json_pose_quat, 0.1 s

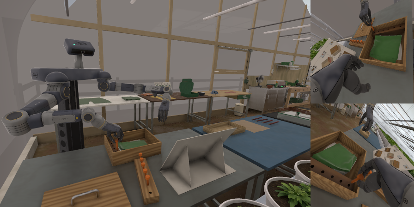R 465 -146 148, 11 13 -99, 65 74 17, 13, tips 15 31 124, 25 61 126, 6 59 125, -10 43 56, -22 42 51. L 614 230 199, -1 0 -100, -9 100 0, 58, tips 15 -10 124, 21 -83 125, 4 -84 125, -13 -84 122, -28 -85 109. Base. Camera 1006 -855 589, -37 90 -23, 92 39 3
{"right": {"position": [0.465, -0.146, 0.148], "rotation": [0.031, 0.353, 0.932, 0.080], "gripper": 0.013, "thumb": [0.015, 0.031, 0.124], "index": [0.025, 0.061, 0.126], "middle": [0.006, 0.059, 0.125], "ring": [-0.010, 0.043, 0.056], "little": [-0.022, 0.042, 0.051]}, "left": {"position": [0.614, 0.230, 0.199], "rotation": [0.004, 0.046, -0.999, 0.000], "gripper": 0.058, "thumb": [0.015, -0.010, 0.124], "index": [0.021, -0.083, 0.125], "middle": [0.004, -0.084, 0.125], "ring": [-0.013, -0.084, 0.122], "little": [-0.028, -0.085, 0.109]}, "base": [0.000, 0.000, 0.000]}

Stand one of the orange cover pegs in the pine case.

{"right": {"position": [0.466, -0.145, 0.140], "rotation": [0.029, 0.354, 0.931, 0.080], "gripper": 0.000, "thumb": [0.017, 0.045, 0.120], "index": [0.023, 0.052, 0.123], "middle": [0.006, 0.053, 0.122]}, "left": {"gripper": 0.059, "ring": [-0.013, -0.083, 0.122]}}
